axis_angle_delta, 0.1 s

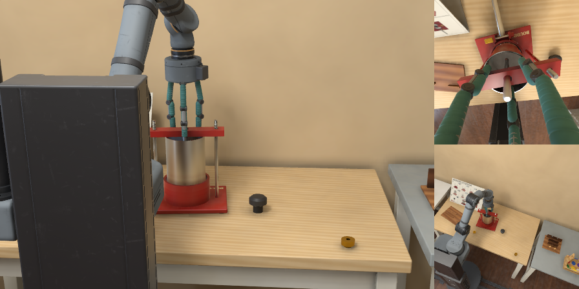R 571 -79 225, 0 0 -100, 58 -81 0, 67. Base. Camera -1083 -338 723, 95 10 -31, 10 -100 -1

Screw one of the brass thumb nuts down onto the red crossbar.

position: -0.1 0.0 1.4; rotation: -0.02 -0.17 0.99 1.5
base: 0.0 0.0 0.0
